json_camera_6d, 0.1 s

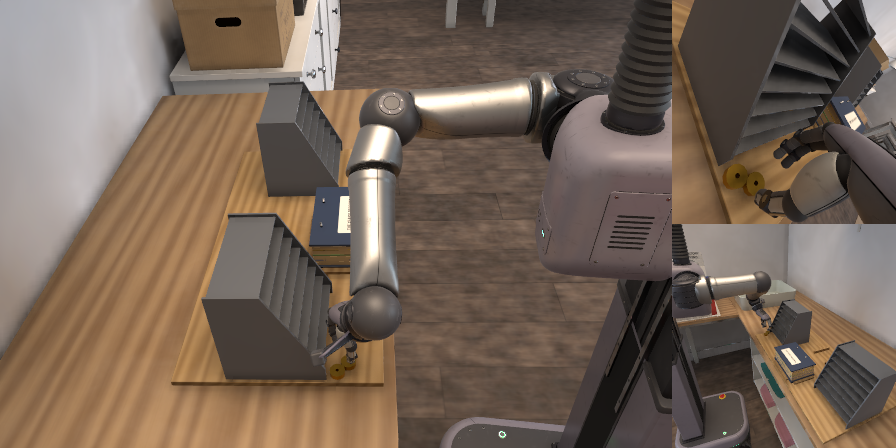R 14 200 911, 6 77 63, -36 -58 73, 34, tips 12 16 104, 20 63 105, 5 63 105, -8 34 56. Base. Camera 1561, -6 -77 -64
{"arm": {"position": [0.014, 0.200, 0.911], "rotation": [-0.930, 0.274, -0.245, -0.363, -0.576, 0.733], "gripper": 0.034, "thumb": [0.012, 0.016, 0.104], "index": [0.020, 0.063, 0.105], "middle": [0.005, 0.063, 0.105], "ring": [-0.008, 0.034, 0.056]}, "base": [0.000, 0.000, 0.000]}

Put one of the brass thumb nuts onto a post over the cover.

{"arm": {"position": [0.016, 0.206, 0.917], "rotation": [-0.930, 0.274, -0.245, -0.363, -0.576, 0.732], "gripper": 0.034, "thumb": [0.012, 0.016, 0.104], "index": [0.020, 0.063, 0.105], "middle": [0.005, 0.063, 0.105], "ring": [-0.008, 0.034, 0.056]}, "base": [0.000, 0.000, 0.000]}
